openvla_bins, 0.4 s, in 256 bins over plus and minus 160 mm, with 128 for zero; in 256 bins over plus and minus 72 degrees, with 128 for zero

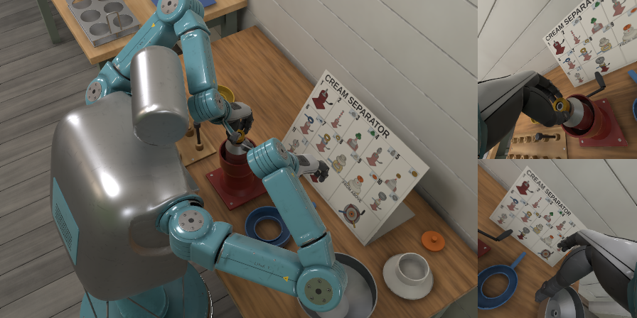R 145 63 1295, 1 60 80, 86 -41 30, 96, tips 15 -12 123, 21 106 124, 4 106 125. L 0 -66 1445, 0 60 80, -60 64 -48, 30, tips 16 -24 124, 21 -69 125, 4 -70 125. Base. Camera 1333, -1 -61 -80

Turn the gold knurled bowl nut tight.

128 128 128 128 128 128 255 128 128 128 128 128 128 128 128 128 126 129 128 129 177 192 42 128 128 128 128 128 128 128 128 128 128 128 128
